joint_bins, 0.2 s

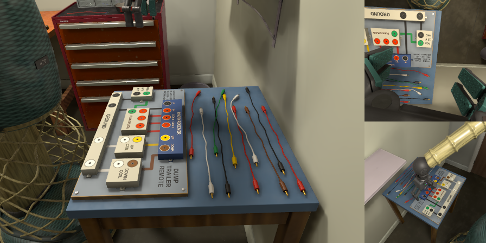R joints 151 11 54 114 -33 -60 66, 526 102 278, -1 2 -100, 0 100 2, 112. Torso joints 512. Camera 850 -690 493, -21 79 -58, 97 23 -3

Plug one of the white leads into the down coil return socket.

125 130 128 129 138 135 125 255 128
